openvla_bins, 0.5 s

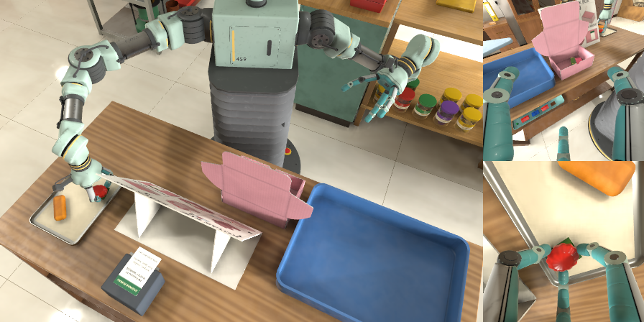R -467 95 1189, -1 58 82, -22 -80 56, 47, tips 0 -31 146, 28 16 146, -28 16 146. L 374 -165 1112, -71 71 7, -70 -71 5, 142, tips 0 82 147, 71 -41 147, -71 -41 147. Base. Camera 1060, 0 -57 -82

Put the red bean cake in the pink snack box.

184 80 97 77 155 135 58 128 128 128 128 128 128 128 128 128 128 128 128 128 128 128 255 128 128 128 128 128 128 128 128 128 128 128 128
